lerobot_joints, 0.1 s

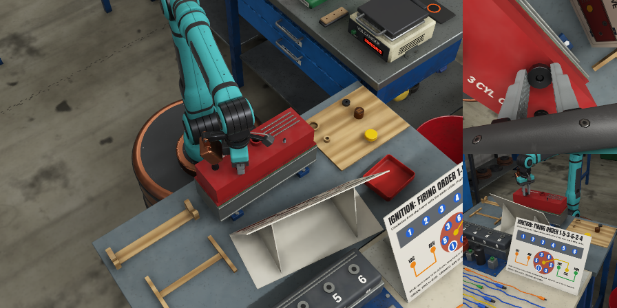R joints 19 -8 99 0 89 105, 546 -164 196, 0 0 -100, 83 -55 0, 26. Camera 1324 -680 1553, -49 31 -81, 61 79 -7
{"j1.pos": 18.6, "j2.pos": -8.2, "j3.pos": 99.1, "j4.pos": -0.1, "j5.pos": 88.8, "j6.pos": 105.0, "grip.pos": 24}

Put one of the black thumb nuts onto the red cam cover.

{"j1.pos": 18.7, "j2.pos": -8.3, "j3.pos": 99.3, "j4.pos": 0.3, "j5.pos": 88.6, "j6.pos": 135.8, "grip.pos": 0}
